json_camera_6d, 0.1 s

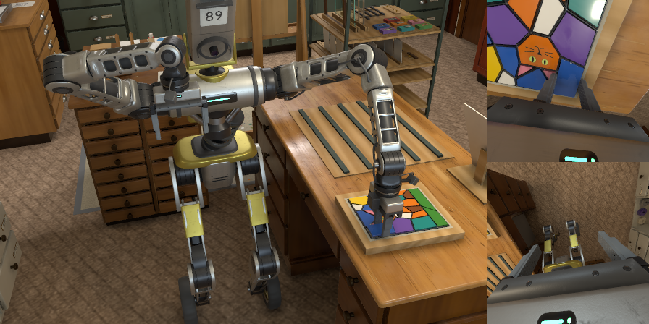R -156 -79 1213, 5 84 54, -97 16 -16, 110. L 385 179 1328, 5 84 54, 18 52 -83, 42. Base. Camera 931, -5 -84 -54
{"right": {"position": [-0.156, -0.079, 1.213], "rotation": [0.217, 0.517, -0.828, -0.975, 0.157, -0.157], "gripper": 0.110}, "left": {"position": [0.385, 0.179, 1.328], "rotation": [0.983, -0.134, 0.122, 0.175, 0.525, -0.833], "gripper": 0.042}, "base": [0.000, 0.000, 0.000]}

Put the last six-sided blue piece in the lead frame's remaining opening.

{"right": {"position": [-0.156, -0.079, 1.213], "rotation": [0.216, 0.517, -0.828, -0.975, 0.157, -0.157], "gripper": 0.110}, "left": {"position": [0.386, 0.181, 1.328], "rotation": [0.983, -0.134, 0.122, 0.175, 0.525, -0.833], "gripper": 0.052}, "base": [0.000, 0.000, 0.000]}
